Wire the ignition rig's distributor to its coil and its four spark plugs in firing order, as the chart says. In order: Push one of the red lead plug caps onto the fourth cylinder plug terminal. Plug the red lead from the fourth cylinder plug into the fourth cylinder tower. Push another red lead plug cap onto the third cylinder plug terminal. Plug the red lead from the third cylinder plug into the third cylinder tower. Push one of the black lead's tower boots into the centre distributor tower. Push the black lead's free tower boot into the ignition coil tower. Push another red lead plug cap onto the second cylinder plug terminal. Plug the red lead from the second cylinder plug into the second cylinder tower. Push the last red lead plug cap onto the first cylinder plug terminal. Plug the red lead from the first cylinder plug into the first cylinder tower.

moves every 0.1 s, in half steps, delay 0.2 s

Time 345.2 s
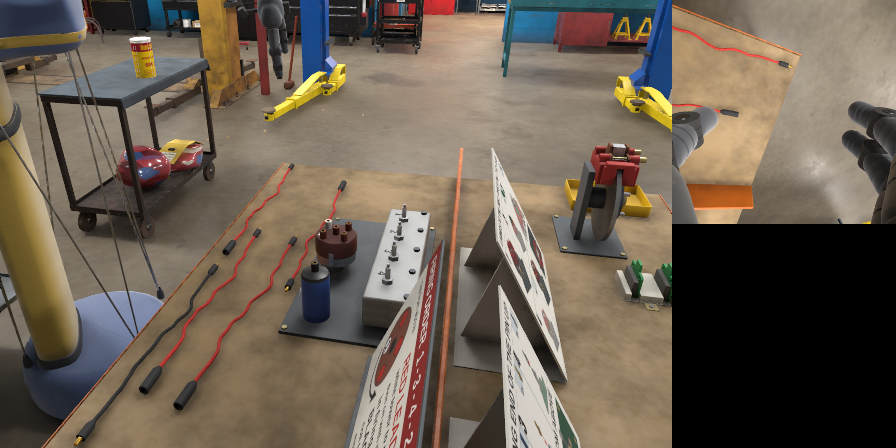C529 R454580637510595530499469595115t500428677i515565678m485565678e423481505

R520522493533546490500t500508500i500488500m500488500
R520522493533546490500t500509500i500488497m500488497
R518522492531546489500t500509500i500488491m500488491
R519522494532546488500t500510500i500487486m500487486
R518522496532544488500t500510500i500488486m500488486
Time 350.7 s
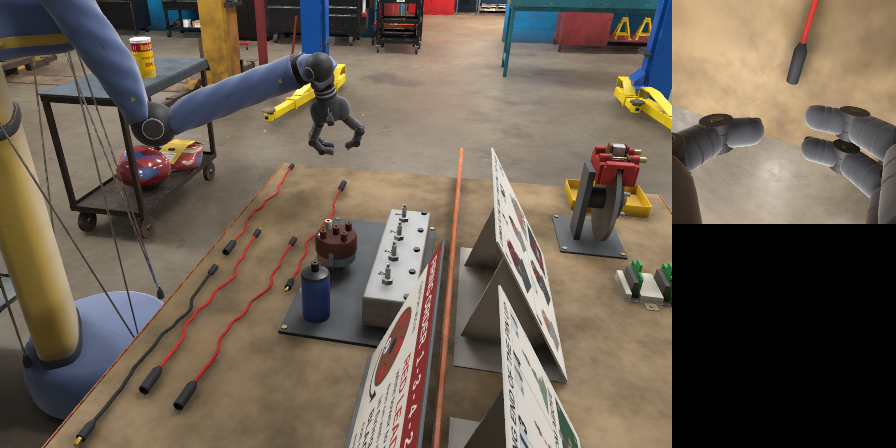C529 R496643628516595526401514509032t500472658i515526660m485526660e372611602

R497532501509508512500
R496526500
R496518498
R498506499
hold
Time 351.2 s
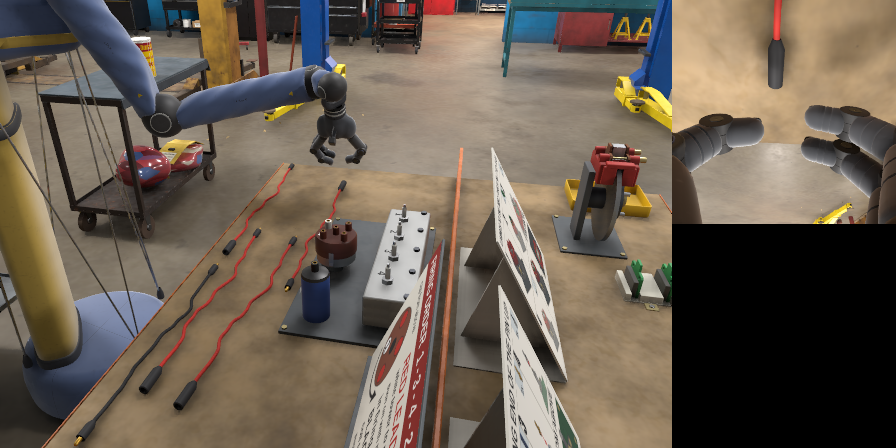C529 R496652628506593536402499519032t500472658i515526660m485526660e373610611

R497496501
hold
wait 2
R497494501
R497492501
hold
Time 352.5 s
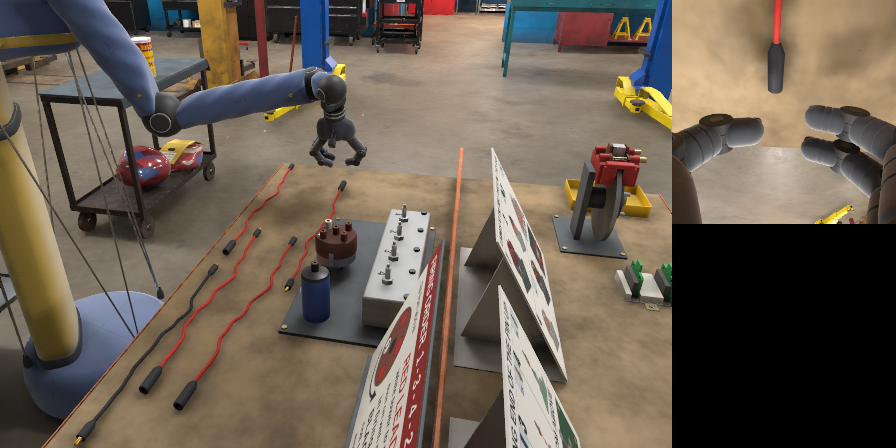C529 R496653628507593535402500519032t500472658i515526660m485526660e373610612

R503542481
R501540485497500501500
R499532490
R497524496
R498516499
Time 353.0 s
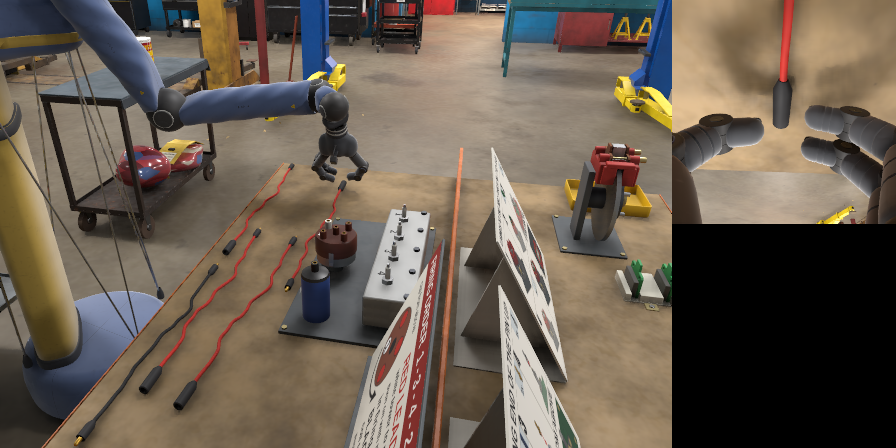C529 R497665623506593535402499520032t500472658i515526660m485526660e374608619

R497508501
R497502501
hold
hold
hold
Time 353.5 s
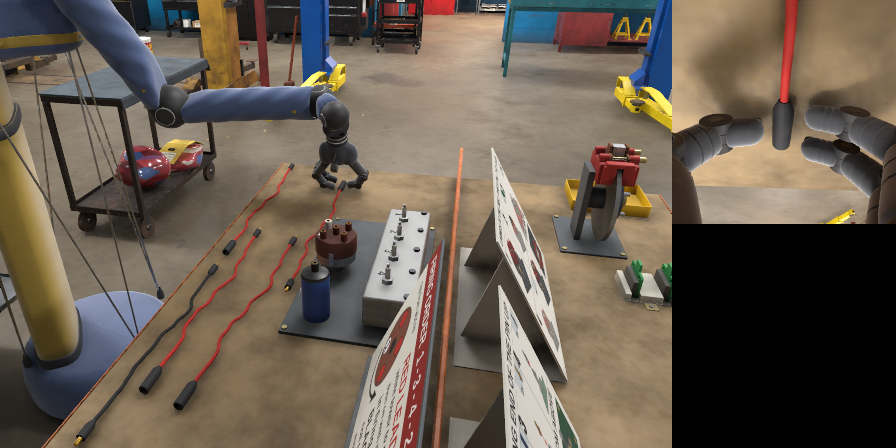C529 R497669623506594535402499520032t500472658i515526660m485526660e374607622

R497498501
R497504501
R497506501
R496504500
Rt500505500i500497501m500495500
Ri500497502
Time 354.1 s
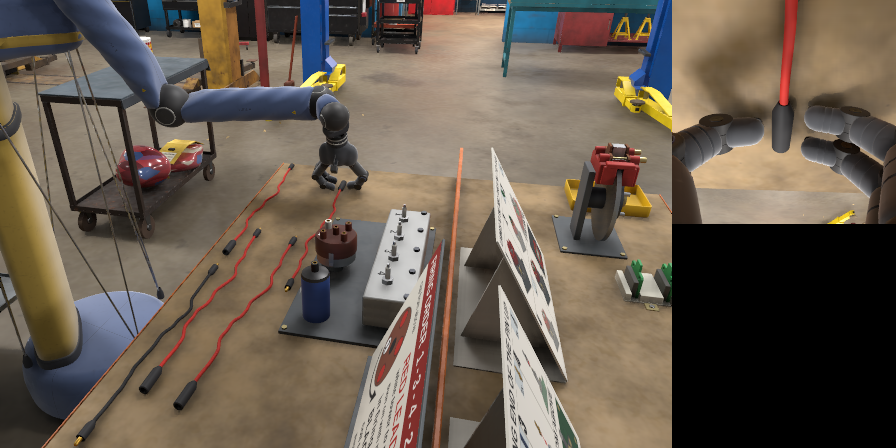C529 R497669623506594535402499520031t500472658i515525658m485526660e374607622

R498500499
Rt500503500i500497502m500495500
Rt500503500i500497502m500495500
Ri500497502m500495500
Rt500503500i500497502m500495500
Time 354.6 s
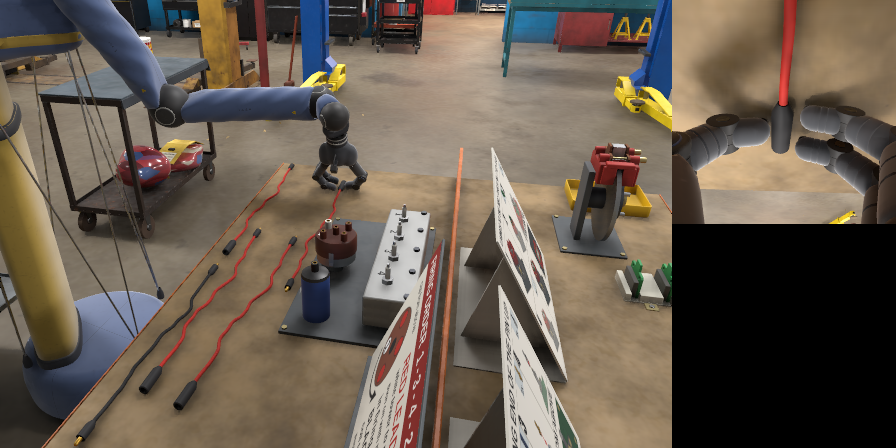C529 R497669623506594534402499520020t500478659i515521658m485519660e374607622

Rt500504500i500497502m500495500
Rt500504500i500497501m500495500
Rt500504500i500497501m500495500
Rt500498500i500497502m500500499
Rt500505497i500497499m500495497
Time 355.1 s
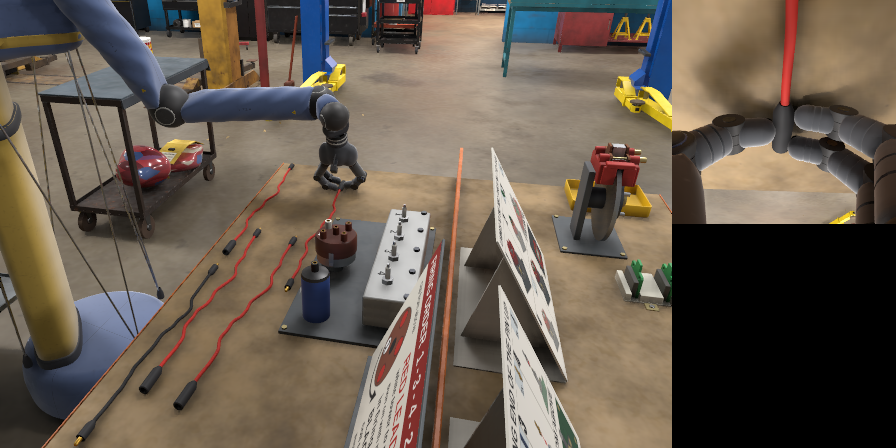C529 R497669623506594534402499520012t500482659i515517659m485514661e374607622

Rt500511493i500493497m500490494
Rt500517490i500490495m500487493
Rm500486493
Ri500490495m500485492
hold
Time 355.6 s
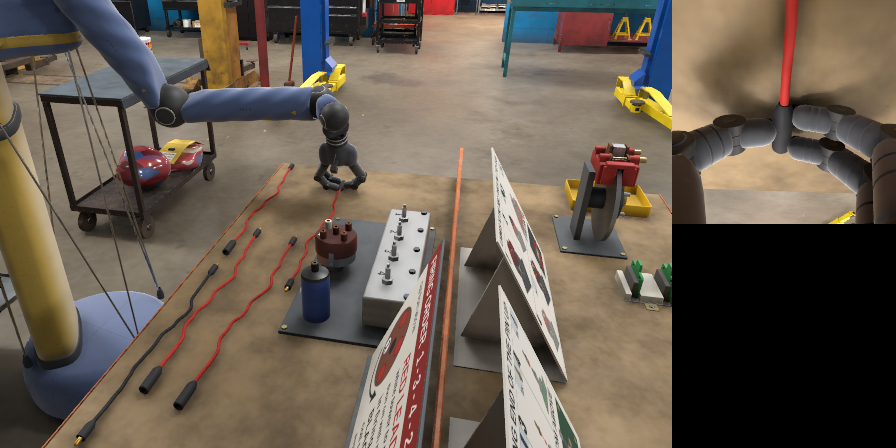C529 R497669623506594535402499520010t500482658i515515658m485515660e374607622

Rt500516490
hold
R497494501
R497488501
R497476496497500496500t500515491i500491496m500486493
R496462491497498494500t500512494i500494498m500488495
R494442481492494489500
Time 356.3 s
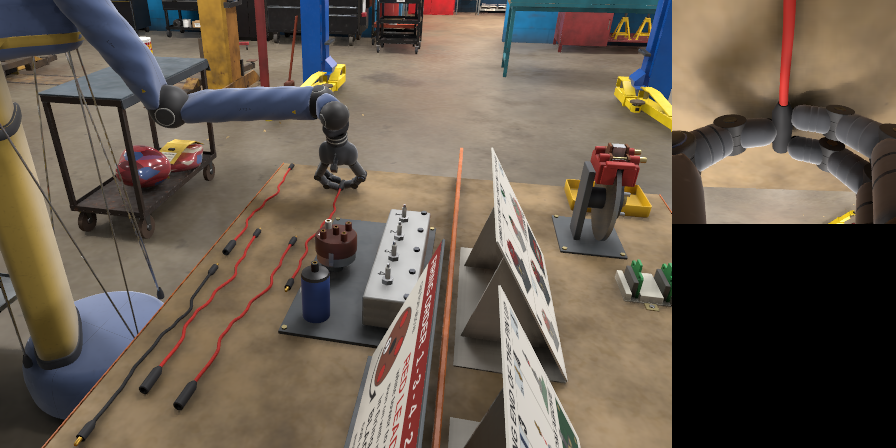C529 R497667622507594534402500520010t500482659i515515658m485514660e373608621

R492422468484488483500t500512493i500493497m500488494
R486416454478484477500t500512492
R485418435474482472500t500514491i500491495m500486492
R482432420472482471500t500515490i500490494m500485491
R478448406470484470500t500516489i500489494
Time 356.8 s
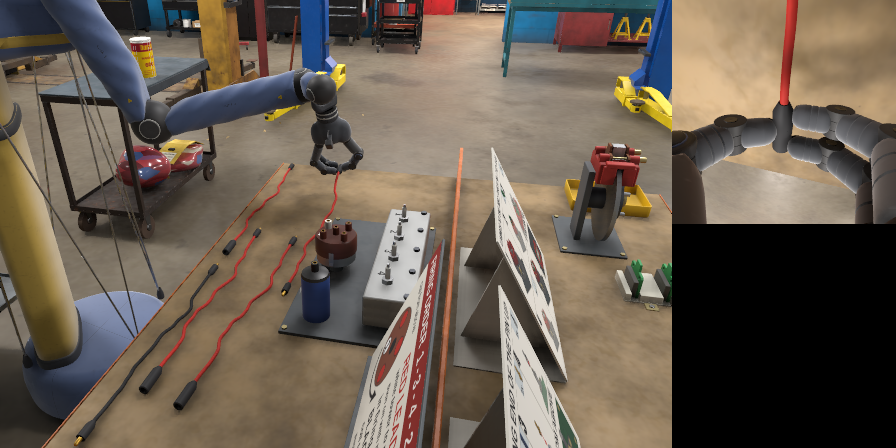C529 R495648612522596519402521507010t500482659i515515659m485514661e364615600

R475462394469484474500
R476472389467486478500
R477476383466488479500
R476476385464490483500
R476476385462490486500
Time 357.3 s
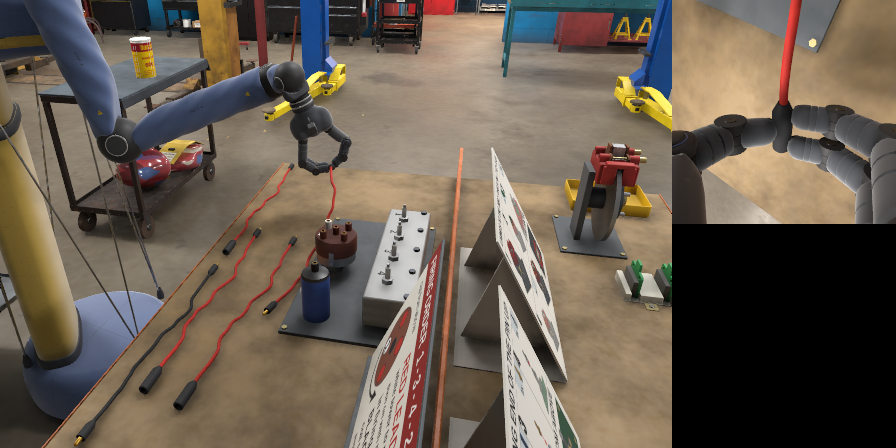C529 R490639582542591496410541483010t500482659i515515659m485514661e348620582

R477476383463490489500
R476476385462490491500t500515491i500492496m500486492e450496423
R475476387463488494500t500516489i500490495m500484491e450492421
R475474387463488494500e448492436
R476476387464486494500e445496459
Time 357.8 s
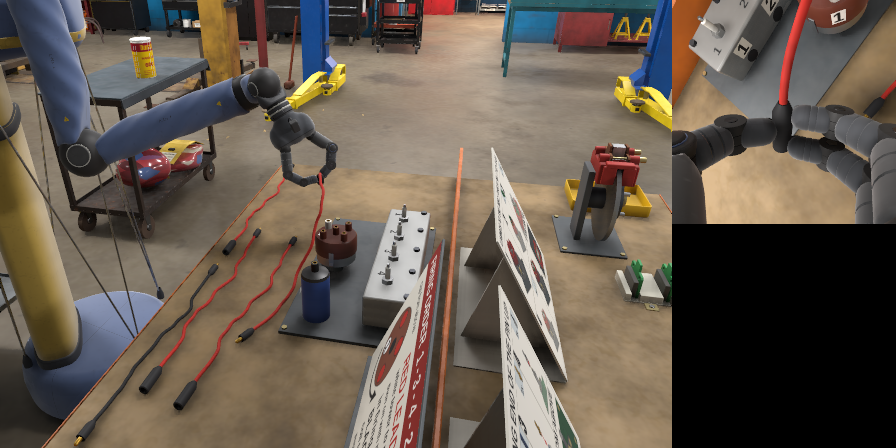C529 R484633550552581471417539460010t500482659i515515659m485514661e334619558

R476476389465484497500e438502480
R473476386463482496500e431504497
R473478386465482493500e423508513
R472478383466480491500e418506513
R480478389468476492500e429500501
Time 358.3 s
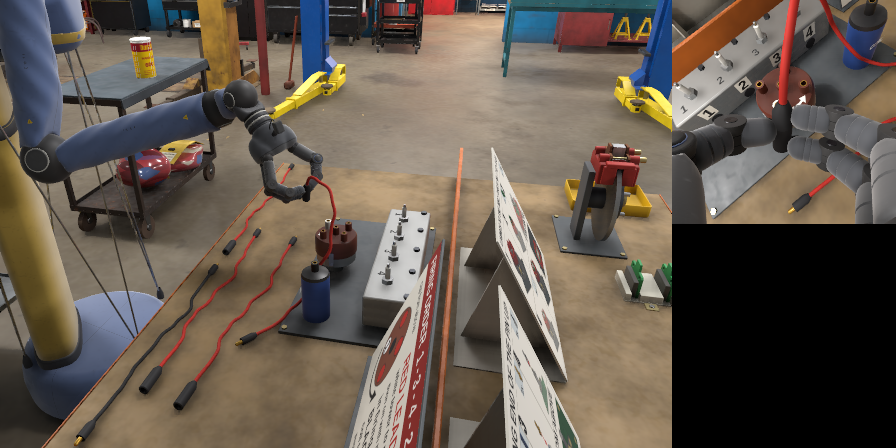C529 R478627517560567456427524437010t500482659i515514659m485514661e317618550

R492482396469474490500e442492480
R517486405469472486500e464484458
R547490421472470485500e493478442
R574492433475472487500e526474435
R594494444480476487500e555474439
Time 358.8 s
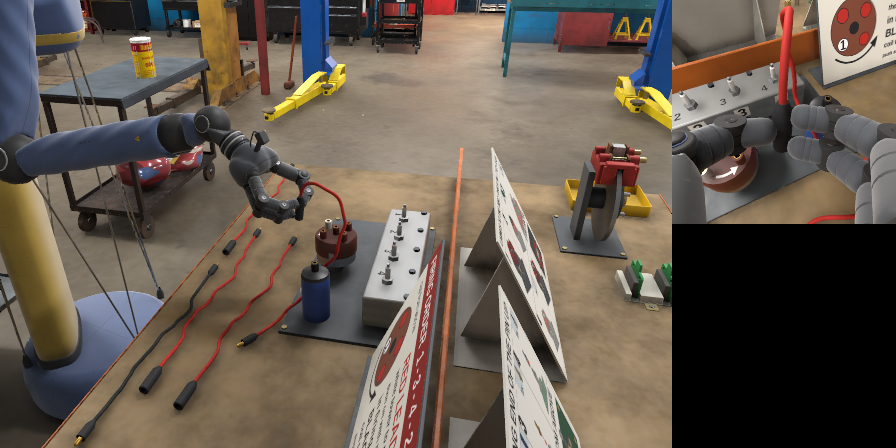C529 R482622490576547456446508416009t500482659i515514659m485514661e306615541

R603496451485482490500e578476449
R603496456490488493500e594478460
R597498459e596478470
R581502464
R565506472
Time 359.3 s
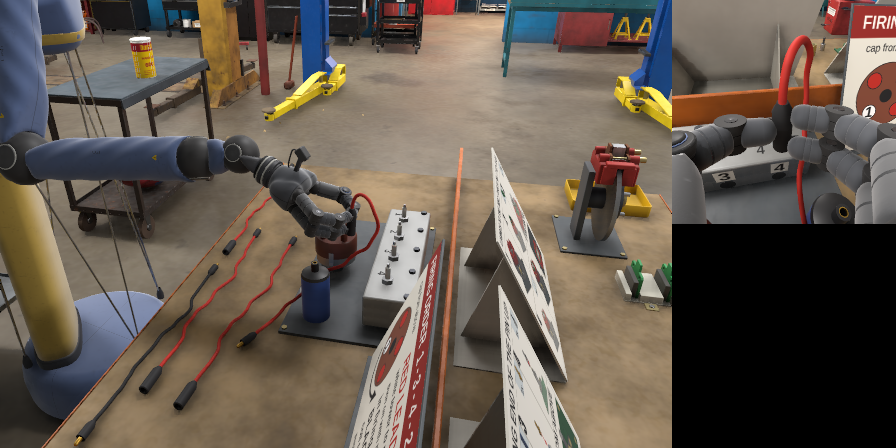C529 R510622476585536462459500409009t500482659i515514659m485514661e326609528

R544512481
R527512487500500500500
R514508494
R508502498t500515491i500492496m500485492
Rt500511492i500495497m500488493
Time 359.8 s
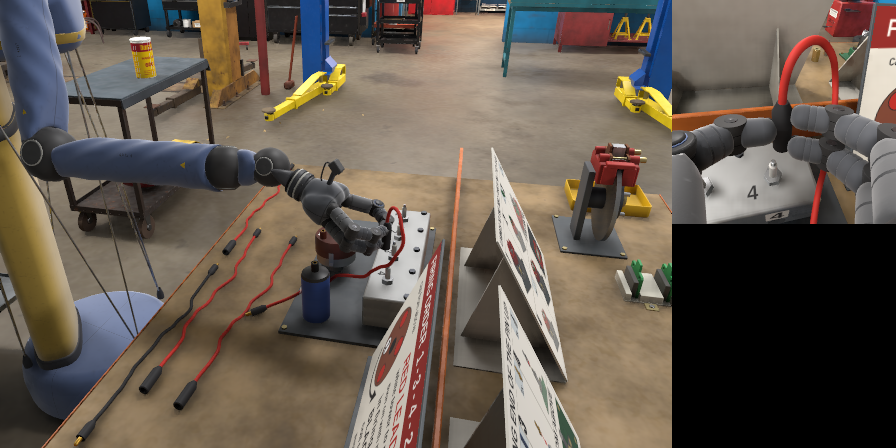C529 R522625470585536462460500409009t500482659i515514659m485514661e338606527

hold
hold
Rt500512493
hold
R496498503
